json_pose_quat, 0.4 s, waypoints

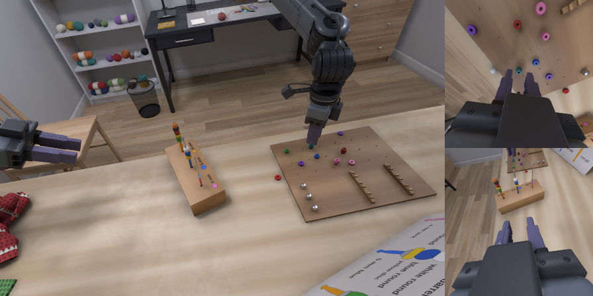R 210 -225 191, 6 85 -52, 100 -7 0, 30. L 251 360 56, 0 -1 -100, 67 -74 0, 26. Base. Camera 648 17 512, -70 14 -70, 29 95 -10
{"right": {"position": [0.210, -0.225, 0.191], "rotation": [0.331, -0.639, -0.594, -0.358], "gripper": 0.030}, "left": {"position": [0.251, 0.360, 0.056], "rotation": [0.003, 0.933, 0.360, -0.001], "gripper": 0.026}, "base": [0.000, 0.000, 0.000]}

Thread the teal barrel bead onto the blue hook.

{"left": {"position": [0.250, 0.359, 0.025], "rotation": [0.001, 0.933, 0.360, 0.002]}}
